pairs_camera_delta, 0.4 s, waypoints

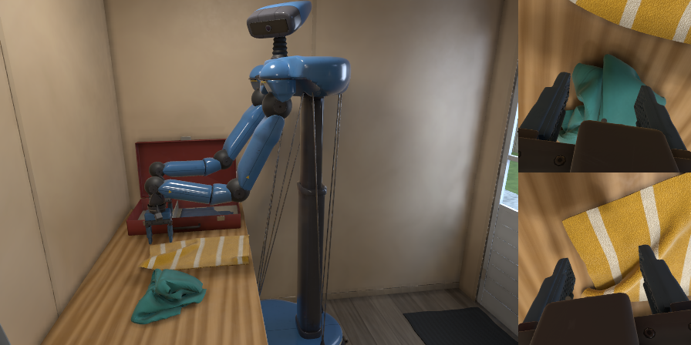R -457 203 1606, 2 96 27, 99 -5 11, 67. L -393 267 1357, 2 96 27, 99 -6 14, 68. Base. Camera 785, -2 -96 -27

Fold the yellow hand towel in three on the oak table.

R: position x=-15 y=+1 z=-3 rotation rx=-0.1 ry=+0.0 rz=+0.2 | L: position x=-13 y=+0 z=-6 rotation rx=+0.3 ry=+1.9 rz=+1.0
